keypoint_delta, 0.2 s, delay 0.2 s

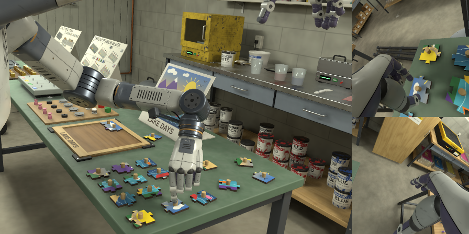R 206 9 628, 0 100 0, 97 0 26, 96, tips 15 -12 123, 21 106 124, 4 106 125, -13 107 122, -28 104 102. L 33 437 750, 0 100 0, 17 0 99, 18, tips 15 -24 124, 15 -70 126, 6 -44 75, -10 -40 66, -21 -39 59. Camera 478, 2 31 95, 100 -7 0

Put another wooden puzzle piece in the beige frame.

R500500500 L500518499499501487504501512t500492500i501511500m500500500r500499499l500500500
